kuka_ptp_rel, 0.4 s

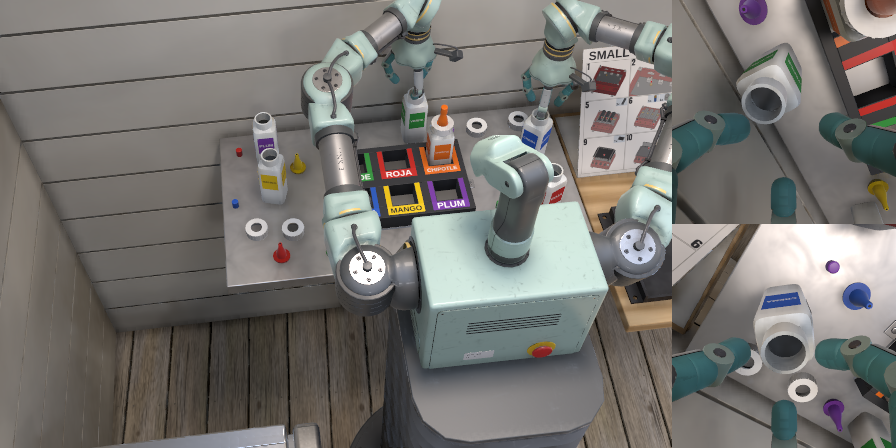R joints 113 38 -113 90 -102 98 101, 542 -237 175, 0 0 -100, -11 99 0, 47, tips 0 -33 146, 27 16 146, -27 16 146. L joints 101 9 -92 60 -121 111 -159, 623 41 196, 10 0 -100, -99 -9 -10, 50, tips 0 34 146, 28 -17 147, -28 -17 147. Torso joints 394. Base. Camera -661 318 1497, 58 -5 -81, -11 -99 -2

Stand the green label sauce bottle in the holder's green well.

R: PTP_REL {A1 -0.02, A2 -0.07, A3 0.01, A4 -0.07, A5 0.11, A6 0.00, A7 -0.49}
R: GRIP(51.2)
L: PTP_REL {A1 -1.18, A2 -2.75, A3 -0.99, A4 -4.96, A5 0.51, A6 -1.44, A7 -4.08}
L: GRIP(51.0)
